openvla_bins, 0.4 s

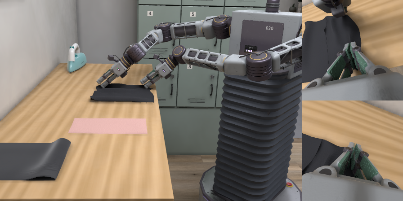R -248 -92 1680, -76 62 21, -1 -32 95, 4. L -28 -90 1689, -77 60 21, 0 -33 94, 2. Camera 1379, 2 -94 -33

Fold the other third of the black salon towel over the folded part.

129 103 100 140 129 128 0 128 103 101 140 130 126 0
